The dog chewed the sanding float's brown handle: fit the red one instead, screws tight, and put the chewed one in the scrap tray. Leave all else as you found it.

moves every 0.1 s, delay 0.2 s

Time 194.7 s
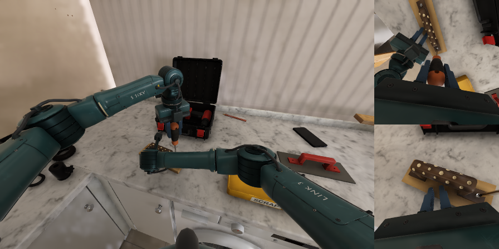C536 R466624355492573567599500511015e542569301 L487585348499600499593501537032e428543305 E500535

L499500501500561500500
L499501501500560499500
L499501501500561500500
L499501501500560500500
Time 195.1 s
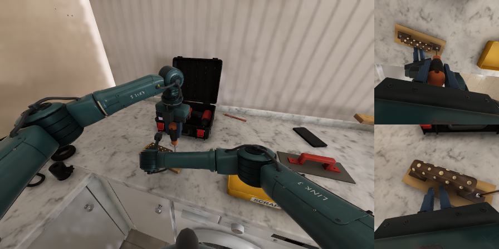C536 R466624355492573567599500511015e542569301 L487585348498600500587501451032e427542305 E500535

L499500501500560500500
L498500502500560500500
L499500502500560500500
L500500502500560500500
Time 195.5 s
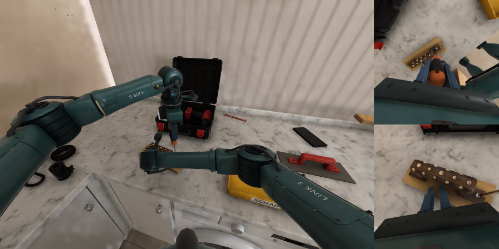C536 R466624355492573567599500511015e542569301 L486585348499600501516501401032e426541305 E500535

L500500502500561500500
L500501502500561500500
L500501501500560500500
L500500501500560500500
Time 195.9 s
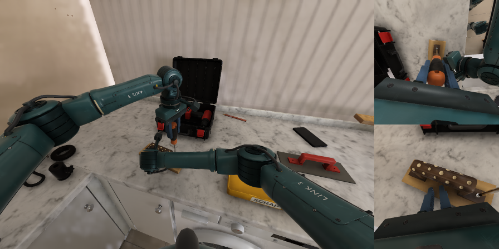C536 R466624355492573567599500511015e542569301 L486585349500600502425501434032e426541305 E500535

L500500502500561500500
L501501502500561500500
L501501501500560500500
L501501501500556501500
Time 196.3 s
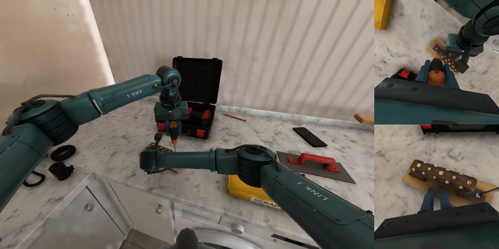C536 R466624355492573567599500511015e542569301 L486585349501600501400501506032e425540305 E500535

L500506501500535501500
L500511500500513500500
L500509500
hold
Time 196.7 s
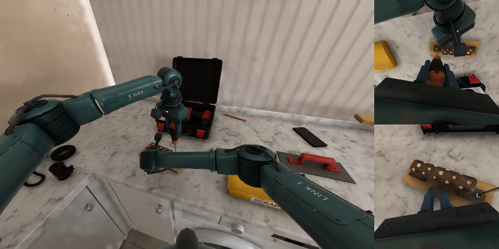C536 R466624355492573567599500511015e542569301 L487587349501600500424500565032e426540305 E500535

L500505501
hold
L499505501499496500500
L499505501499475500500
L499505501499452500500
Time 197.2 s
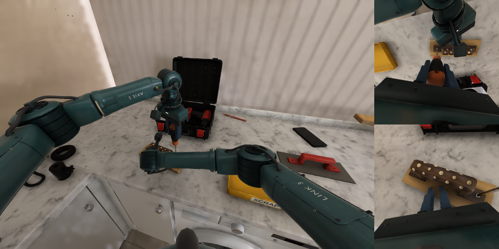C536 R466624355492573568599500511015e542569301 L487587349501600501425500566032e426541305 E500535

L499504501499442500500
L499504500499440500500
L499504500500439500500
L499504500499439500500
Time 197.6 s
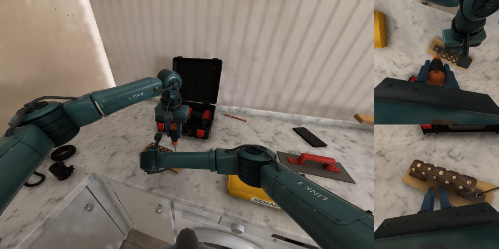C536 R466624355492573568599500511015e542569301 L487588349501600501401501514032e426541305 E500535

L499504500499439500500
L499504499499439500500
L500504499499439500500
L500504500499439500500
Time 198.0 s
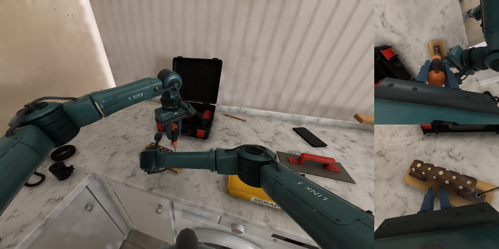C536 R466624355492573568599500511015e542569301 L487588349500600502435501424032e426542305 E500535

L500504500499438500500e504507501
L500504500499438500500
L500504500499438500500
L500504500499438500500
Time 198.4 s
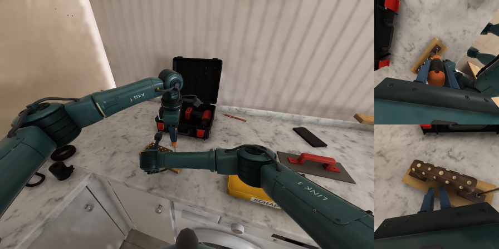C536 R466624355492573568599500511015e542569301 L487588348499600502507502400032e426543305 E500535

L500504501499438500500
L500504501499439499500
L500504501499438500500
L500504501499439500500
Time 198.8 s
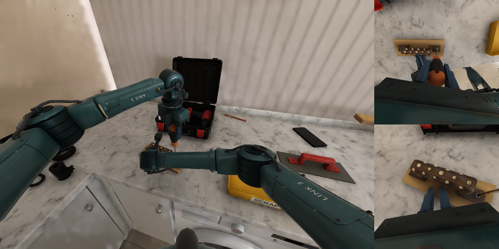C536 R466624355492573568599500511015e542569301 L487588348499600500582501443032e427544305 E500535

L500504501499439500500
L500504500499438500500
L500504500499438500500
L500503501499443500500
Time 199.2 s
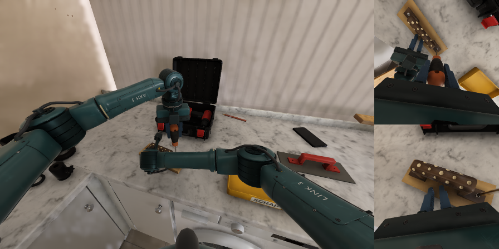C536 R466624355492573568599500511015e542569301 L487588349500600499592501540032e428545305 E500535

L500498501499463500500
L500494500499489500500
L500493500500522500500
L500496500500547500500
